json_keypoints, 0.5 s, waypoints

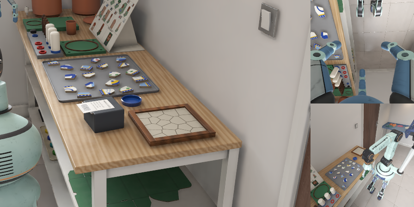R 303 -91 284, -3 0 -100, 53 85 -1, 105, tips 0 -64 147, 51 30 147, -51 30 147. Base. Camera -1663 16 813, 84 -33 -42, -35 -94 4
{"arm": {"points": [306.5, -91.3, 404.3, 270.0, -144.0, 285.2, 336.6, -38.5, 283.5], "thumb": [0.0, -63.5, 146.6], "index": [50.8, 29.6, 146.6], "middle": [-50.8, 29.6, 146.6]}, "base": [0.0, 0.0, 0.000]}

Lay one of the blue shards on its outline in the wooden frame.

{"arm": {"points": [255.6, -207.3, 396.9, 204.8, -220.6, 280.2, 290.2, -197.3, 274.1], "thumb": [0.0, -48.1, 146.5], "index": [33.3, 19.3, 139.9], "middle": [-33.4, 19.3, 139.9]}, "base": [0.1, 0.1, 0.000]}
